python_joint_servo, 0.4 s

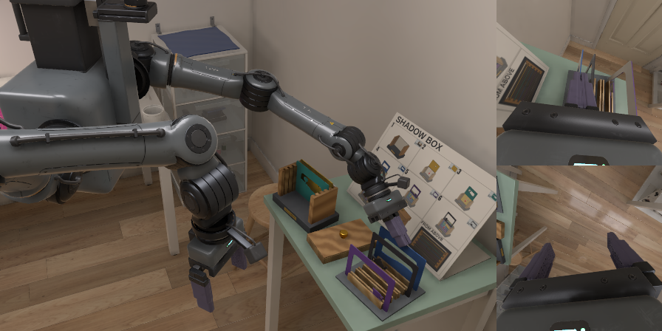R joints -11 130 21 124 -66 33 -13, 392 -357 345, 7 3 -100, -39 -92 -5, 94. L joints 78 12 -97 43 -25 12 -101, 779 18 133, 53 -58 -62, -74 -67 0, 1. Torso joints 498. Base. Camera 516 -902 999, -12 80 -59, 99 15 1
right.servo_j([-0.192, 2.267, 0.369, 2.164, -1.153, 0.573, -0.221])
right.gripper.move(0.094)
left.servo_j([1.361, 0.216, -1.688, 0.754, -0.432, 0.208, -1.769])
left.gripper.move(0.001)
torso.move(0.498)
base.move(0.000, 0.000, 0.000)

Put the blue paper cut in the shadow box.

left.servo_j([1.495, 0.293, -1.646, 0.913, -0.557, 0.164, -1.700])
left.gripper.move(0.000)
